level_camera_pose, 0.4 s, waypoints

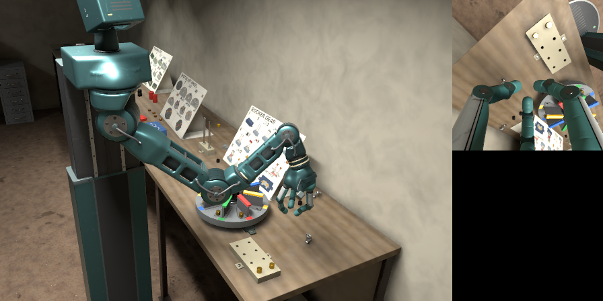R 223 677 1036, -10 99 12, -78 -15 61, 23, tips 0 -20 152, 17 10 153, -17 10 152. Base. Camera 878, 1 42 91, 100 -3 0
R556669509490599512422485561023t500500500i500500500m500500500 B500500500

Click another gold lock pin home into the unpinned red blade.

R544692493492598515443483580022m501500500
